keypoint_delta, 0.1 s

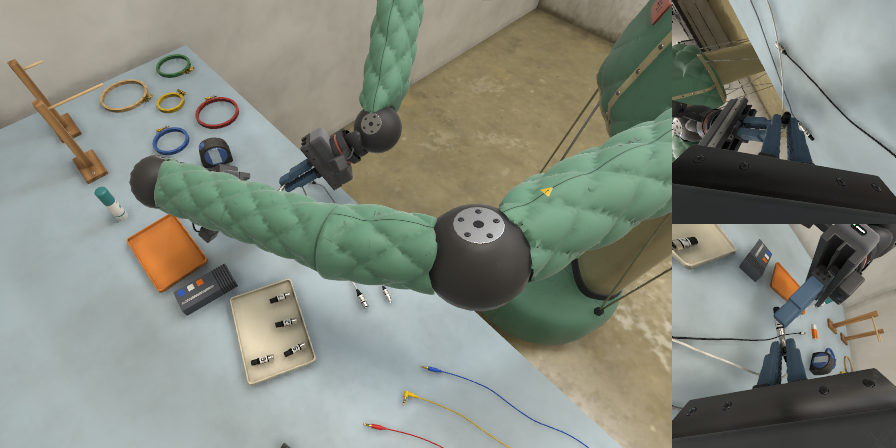R -118 623 503, -85 50 -19, -53 -81 25, 9. L -150 622 468, 75 60 28, -66 69 29, 10. Camera 1527, -3 84 54, 100 3 0

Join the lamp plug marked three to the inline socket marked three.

R499500497495493502504507498 L500500500507493498493507504
